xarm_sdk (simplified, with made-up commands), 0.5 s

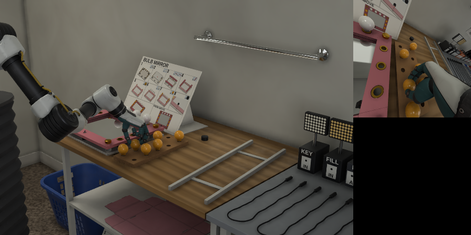R 357 -502 58, 0 0 -100, 49 -87 0, 27, tips 15 26 124, 23 67 125, 6 69 125, -10 40 62, -21 40 56. Base. Camera -1273 -1165 779, 90 27 -34, 29 -96 -1
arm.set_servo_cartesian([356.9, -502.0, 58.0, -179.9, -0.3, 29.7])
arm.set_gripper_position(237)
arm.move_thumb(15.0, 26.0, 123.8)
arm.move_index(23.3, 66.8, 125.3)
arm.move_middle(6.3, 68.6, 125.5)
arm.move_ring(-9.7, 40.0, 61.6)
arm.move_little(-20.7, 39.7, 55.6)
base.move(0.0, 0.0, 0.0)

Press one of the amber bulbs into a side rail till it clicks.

arm.set_servo_cartesian([357.5, -501.8, 66.2, -179.8, -0.3, 29.7])
arm.set_gripper_position(0)
arm.move_thumb(18.0, 53.9, 114.4)
arm.move_index(22.1, 52.6, 120.2)
arm.move_middle(5.5, 52.1, 118.8)
arm.move_ring(-9.6, 40.4, 58.2)
arm.move_little(-21.2, 40.7, 51.8)
